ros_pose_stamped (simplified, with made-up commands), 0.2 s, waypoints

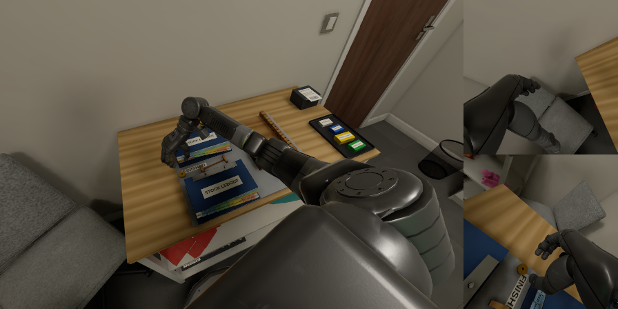R 518 -158 101, -2 1 -100, 15 99 1, 35, tips 15 21 124, 24 72 125, 6 72 125, -10 41 66, -22 39 59. L 525 173 441, 0 0 -100, -100 0 0, 96, tips 15 12 123, 21 -106 124, 4 -106 125, -13 -107 122, -28 -104 102. Base. Head -38 50. Camera 55 -47 662, 50 -40 -77, -62 -79 0
right_pose: {position: {x: 0.5179, y: -0.1583, z: 0.1009}, orientation: {x: -0.077, y: -0.997, z: -0.005, w: 0.012}}
right_gripper: {position: 0.0351}
right_thumb: {thumb_x: 0.0152, thumb_y: 0.0214, thumb_z: 0.1239}
right_index: {index_x: 0.0238, index_y: 0.0716, index_z: 0.1254}
right_middle: {middle_x: 0.0062, middle_y: 0.0716, middle_z: 0.1249}
right_ring: {ring_x: -0.0097, ring_y: 0.0405, ring_z: 0.0655}
right_little: {little_x: -0.0217, little_y: 0.0386, little_z: 0.0590}
left_pose: {position: {x: 0.5249, y: 0.1734, z: 0.4408}, orientation: {x: 0.707, y: -0.707, z: 0.000, w: 0.000}}
left_gripper: {position: 0.0960}
left_thumb: {thumb_x: 0.0151, thumb_y: 0.0120, thumb_z: 0.1231}
left_index: {index_x: 0.0211, index_y: -0.1057, index_z: 0.1242}
left_middle: {middle_x: 0.0040, middle_y: -0.1062, middle_z: 0.1253}
left_ring: {ring_x: -0.0125, ring_y: -0.1069, ring_z: 0.1215}
left_little: {little_x: -0.0281, little_y: -0.1044, little_z: 0.1022}
base: {forward: 0.0000, left: 0.0000, turn_left: 0.000}
head: {pan: -0.664, tilt: 0.873}

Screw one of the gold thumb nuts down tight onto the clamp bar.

right_pose: {position: {x: 0.5161, y: -0.1512, z: 0.0873}, orientation: {x: 0.039, y: -0.999, z: 0.000, w: 0.002}}
right_gripper: {position: 0.0362}
right_thumb: {thumb_x: 0.0150, thumb_y: 0.0216, thumb_z: 0.1239}
right_index: {index_x: 0.0238, index_y: 0.0702, index_z: 0.1253}
right_middle: {middle_x: 0.0062, middle_y: 0.0711, middle_z: 0.1248}
right_ring: {ring_x: -0.0098, ring_y: 0.0405, ring_z: 0.0657}
right_little: {little_x: -0.0213, little_y: 0.0387, little_z: 0.0588}
left_pose: {position: {x: 0.5249, y: 0.1732, z: 0.4408}, orientation: {x: 0.707, y: -0.707, z: 0.000, w: 0.000}}
base: {forward: 0.0002, left: 0.0005, turn_left: 0.000}
